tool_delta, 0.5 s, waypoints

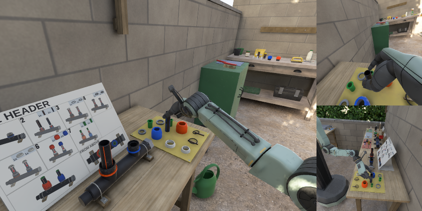R 59 374 696, -58 69 42, 58 0 81, 24, tips 19 26 149, 20 86 150, 8 52 89, -13 48 80. Base. Camera 475, 1 43 90, 100 -2 0

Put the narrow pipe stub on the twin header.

R500500500500500500489t500508500i500493500m500500500r500500500 B500500500
